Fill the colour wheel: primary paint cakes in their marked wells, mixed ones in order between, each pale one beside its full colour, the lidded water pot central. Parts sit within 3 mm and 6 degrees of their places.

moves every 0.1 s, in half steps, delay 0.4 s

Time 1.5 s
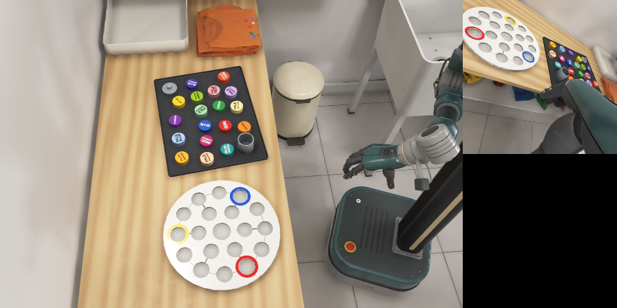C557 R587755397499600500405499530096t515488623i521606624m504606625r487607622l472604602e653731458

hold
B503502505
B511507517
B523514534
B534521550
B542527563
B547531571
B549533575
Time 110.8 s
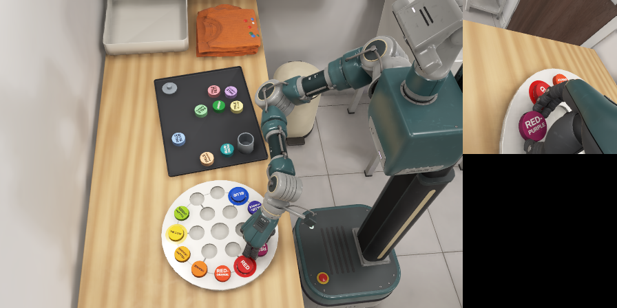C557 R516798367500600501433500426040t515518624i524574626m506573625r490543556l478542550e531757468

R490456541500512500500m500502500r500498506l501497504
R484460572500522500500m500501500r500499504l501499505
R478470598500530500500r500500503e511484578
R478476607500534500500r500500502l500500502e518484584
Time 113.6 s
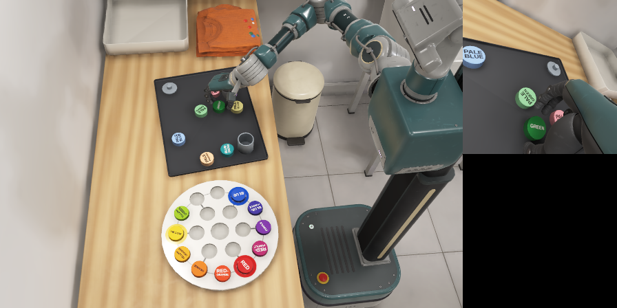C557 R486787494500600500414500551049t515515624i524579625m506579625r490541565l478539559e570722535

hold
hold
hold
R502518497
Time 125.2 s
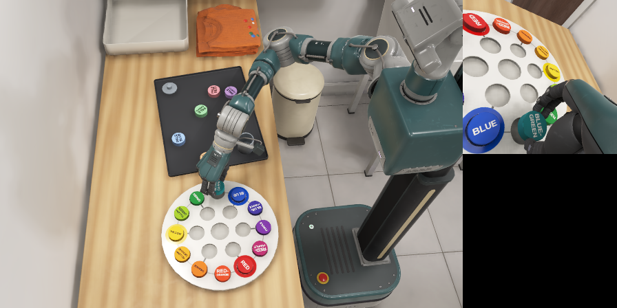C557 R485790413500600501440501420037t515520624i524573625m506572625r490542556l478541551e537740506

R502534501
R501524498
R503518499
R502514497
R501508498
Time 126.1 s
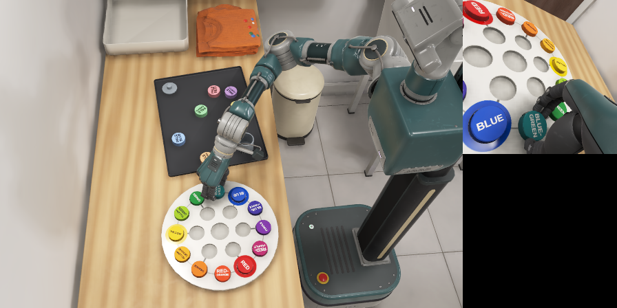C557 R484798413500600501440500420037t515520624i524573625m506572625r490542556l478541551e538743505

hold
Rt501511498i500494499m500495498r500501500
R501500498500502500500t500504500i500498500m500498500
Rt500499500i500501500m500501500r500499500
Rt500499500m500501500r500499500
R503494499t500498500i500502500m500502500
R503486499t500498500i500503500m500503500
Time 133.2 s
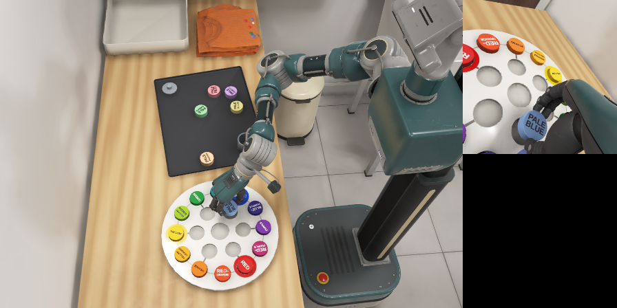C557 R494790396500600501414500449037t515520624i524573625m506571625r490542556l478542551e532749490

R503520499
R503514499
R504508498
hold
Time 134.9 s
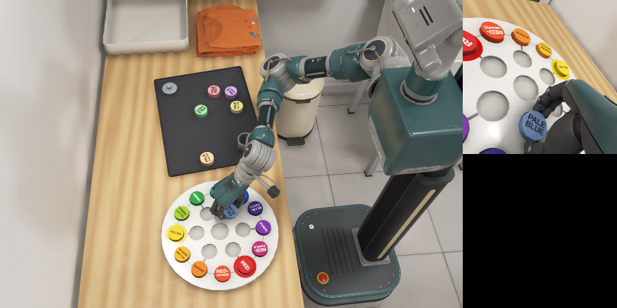C557 R494798396500600501414500449042t514518624i524575625m506574625r490542556l478542551e534752491

R487454555500508500500r500499507l500499504e504464546
R479460585500512500500i500501500l501499505e518462566
R474470601502514501500r500499503l501499504e530462577
R473478607502516501500t501500500r500500502
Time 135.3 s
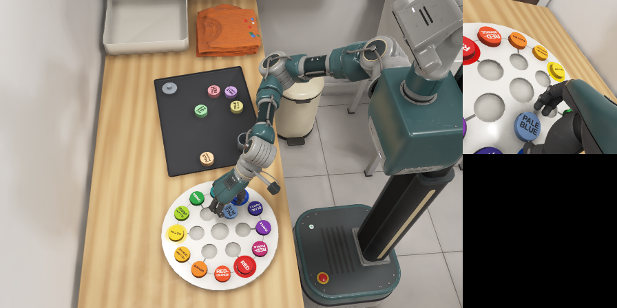C557 R494792398500600501413500450048t514515624i524578625m506578625r490541559l478541552e533750492

R472482609500516500500r500500502l500500502
R473486611500516500500
R473490611500516500500l500500501
R473494611500516500500
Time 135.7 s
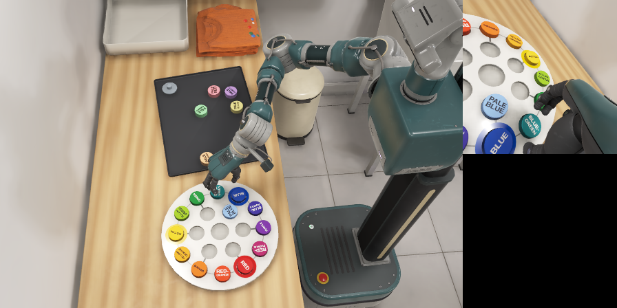C557 R489785417500600501409500458049t515515624i524579625m506579625r490540564l479539558e538742507

R471496610500516500500
R471496610502516501500e546454549
R470498612502516501500
R473502611500516500500
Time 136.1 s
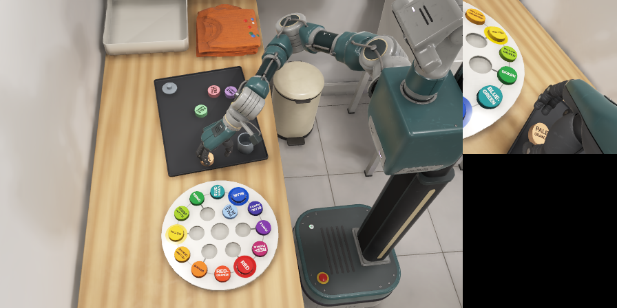C557 R483783440500600500405500469049t515515624i524579625m506579625r490540566l479539559e549735520

R473506611500516500500
R471508610500516500500
R471514610502516501500
R474518601502516501500
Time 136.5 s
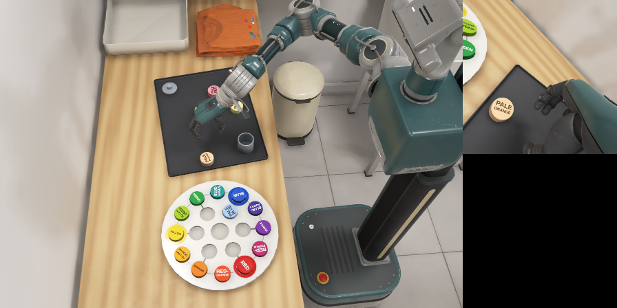C557 R477783463500600500402500479049t515515624i524579625m506579625r490540566l479539559e558726529

R480524583500514500500
R487526559500510500500
R493524533
R497516512
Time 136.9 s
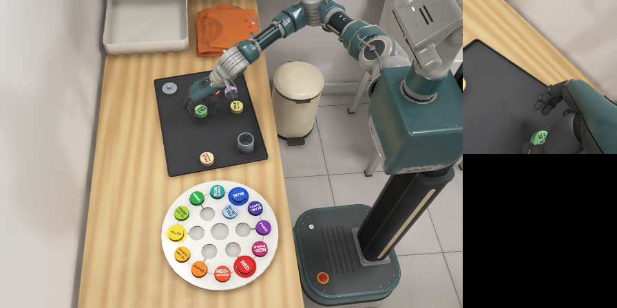C557 R471786485500600500400500490049t515515624i524579625m506579625r490540566l479539559e564722533

R502508501
hold
hold
hold
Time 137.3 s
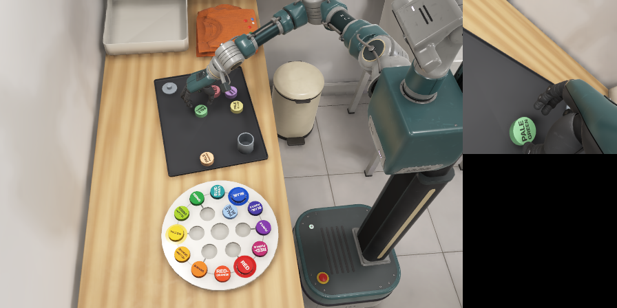C557 R469791494500600500400500495049t515515624i524579625m506579625r490540566l479539559e565722534

hold
R502516497
R504534498
R504538498
R503526499
R503514499
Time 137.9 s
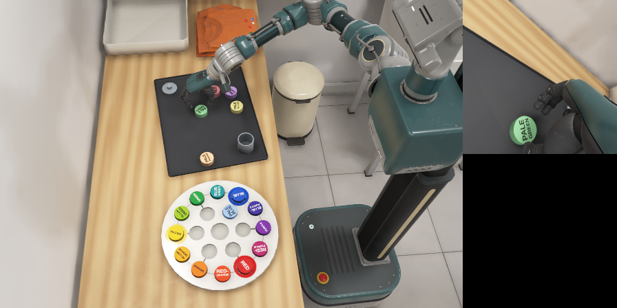C557 R469791494500600500400500495049t515515624i524579625m506579625r490540566l479539559e565723533

hold
hold
R502498497
hold
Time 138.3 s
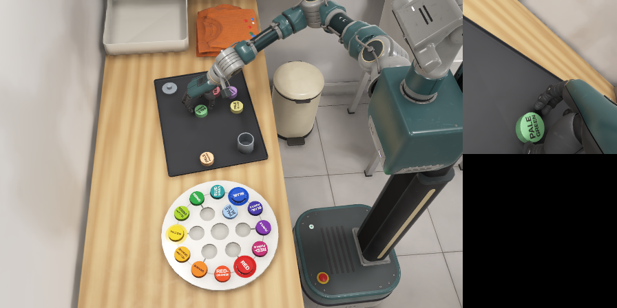C557 R469798494500600500400500495049t515515624i524579625m506579625r490540566l479539559e565725533

Rt500505500i500495500m500495500
R501500498500502500500
Rt500505500i500495500m500495500
R501502498t500504500i500495500m500495500
R503502499t500499500i500499500m500495500
Rt500502500i500499500m500499500
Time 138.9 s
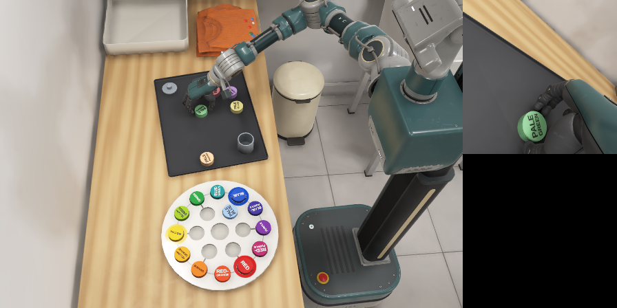C557 R469798494500600500400500495042t515518624i524575625m506575625r490540566l479539559e564725532

R503492499t500509499i499497500m500498499r500501499l500500499
R504472498t501515497i499494499m500496498r500500497l501500497
R503454483500496500500t501515497i499493498m500494498
R505446455500494500500t501515497i499491498m500492498r500500497l501501497
R507452423500490500500r500500497e482500492
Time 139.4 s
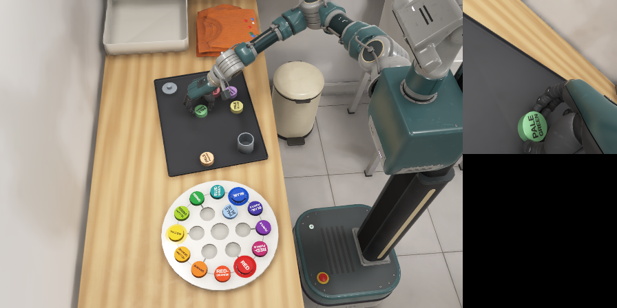C557 R469799494500600500400500496040t515518625i524573626m506572626r490540566l479539559e564725532

R509462399500488500500l500500498e470508485
R512472387500486500500r500500497l500500498
R512478382500486500500
R513480381500484500500r500501497l500501498
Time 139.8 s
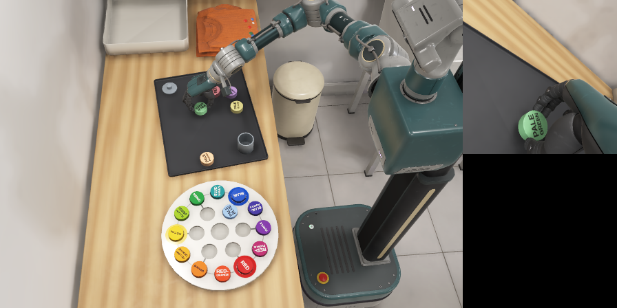C557 R470790488500600500400500493037t515520624i524573625m507572625r490540562l479540556e563724532

R511484380500486500500
R511488380500486500500
R511492380500486500500r500501499l500501499e443530447
R513496381500484500500e443526442
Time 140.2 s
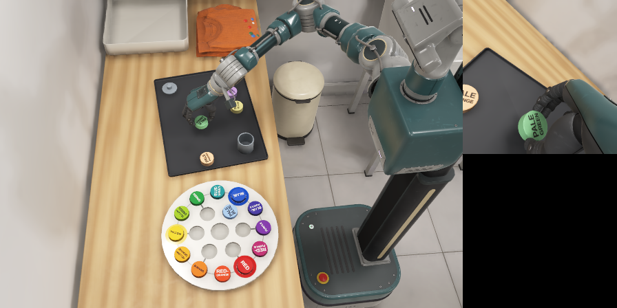C557 R471785466500600500401500483037t515520624i524573625m507572625r490540559l479540553e555729527

R511496380500484500500e445526436
R514500379500486500500r499501499l500500499e447530428
R511500380499486502500e449528424
R513506381499486502500
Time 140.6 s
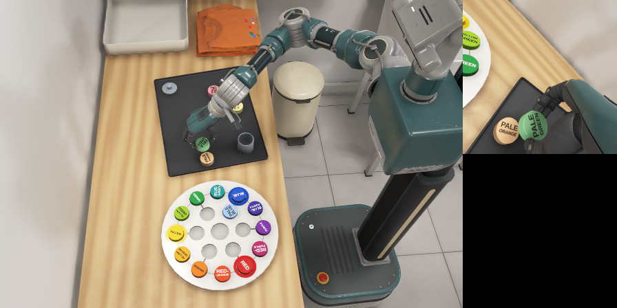C557 R473783442500600501404500474037t515520624i524573625m507572625r490541557l478541552e543735516

R510510381500486500500
R512518391500486500500
R509524408500488500500
R507526435499492502500
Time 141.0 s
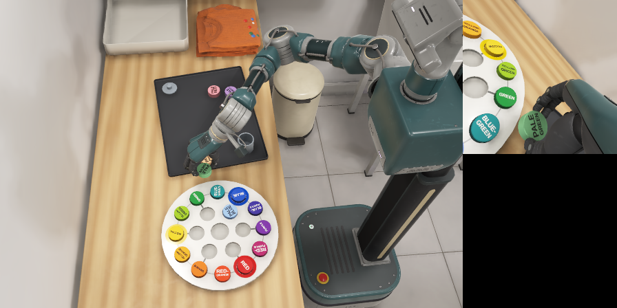C557 R475783418500600501407500464037t515520624i524573625m507572625r490542556l478542551e533741501

R505524464
R505516484500498500500
R503508495
hold
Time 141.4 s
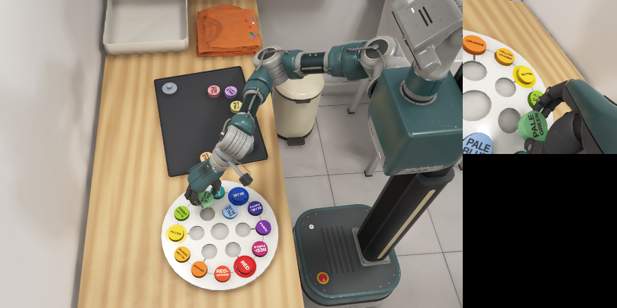C557 R477787398500600501410501456037t515520624i524573625m507572625r489542556l478542551e528746486

hold
hold
R503512499
R504526500e505504503
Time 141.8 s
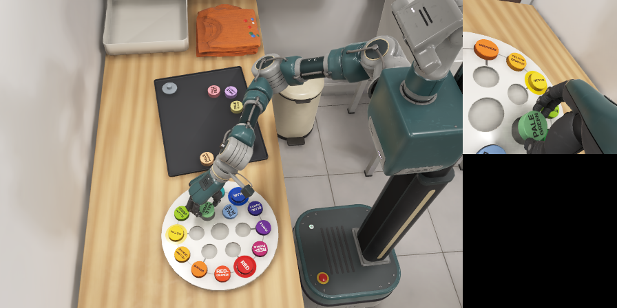C557 R477790395500600501411501454037t515520624i524573625m507572625r489542556l478542551e528747485

R504532500
R502526501
R501520498
R501514498
hold
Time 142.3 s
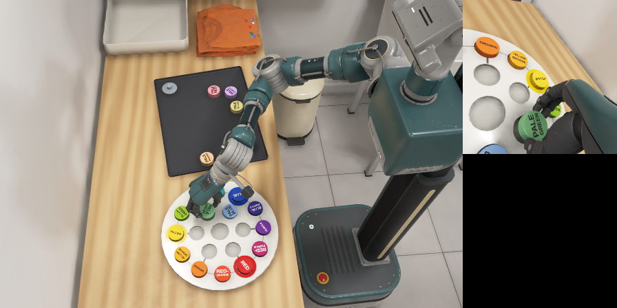C557 R478794395500600501411501454037t515520624i524573625m507572625r489542556l478542551e529748485

R503502499
hold
hold
Rt501507499i500496499m500496499
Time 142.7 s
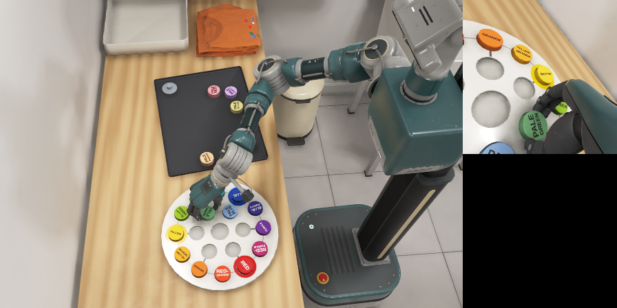C557 R477798395500600501411500454037t515520624i524573625m507572625r489542556l478542551e529749485

R501500498500502500500t499500500i500499500m500499500
Rt500499500i500501500m500501500
Rt500499500i500502500m500502500
R503496499t500499500i500503500m500503500
R503488499500498500500t500498500i500503500m500503500
R502470501t500496500i500503500m500504500
